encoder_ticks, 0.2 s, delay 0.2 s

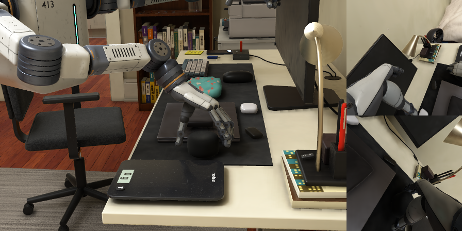R joints 74 13 -92 91 -143 68 -128, 489 64 34, 12 -16 -98, 84 54 2, 92, tips 15 -8 124, 20 97 127, 4 101 125, -13 102 122, -28 101 104. L joints 94 61 -54 98 75 -98 31, 476 283 321, 0 0 -100, -100 0 0, 96, tips 15 12 123, 21 -106 124, 4 -106 125, -13 -107 122, -28 -104 102. Torso joints 503. Camera 1094 -765 439, -61 73 -32, 77 63 -3
2888,2192,1002,3079,424,2816,587,92,15,-8,124,20,97,127,4,101,125,-13,102,122,-28,101,104,3114,2740,1434,3158,2905,933,2398,96,15,12,123,21,-106,124,4,-106,125,-13,-107,122,-28,-104,102,503

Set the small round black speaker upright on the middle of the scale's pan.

2887,2192,1001,3078,422,2815,587,64,15,10,125,21,90,125,4,83,125,-13,85,122,-28,88,109,3114,2740,1434,3158,2905,933,2398,96,15,12,123,21,-106,124,4,-106,125,-13,-107,122,-28,-104,102,503
